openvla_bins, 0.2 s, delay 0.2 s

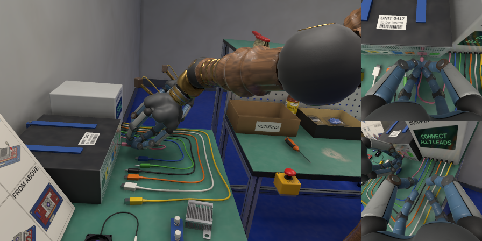R -79 -9 1005, -60 71 -37, 4 48 87, 36, tips 0 -28 179, 28 0 179, 0 27 179, -27 0 179. L -140 59 838, -70 67 24, -55 -73 41, 7, tips 0 13 178, 12 1 178, 1 -13 178, -13 1 178. Camera 454, 8 -92 -39

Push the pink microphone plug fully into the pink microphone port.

128 128 128 128 128 128 47 128 128 128 128 128 128 128 128 128 128 128 128 125 128 128 128 128 128 0 128 128 128 128 128 128 128 128 128 128 128 128
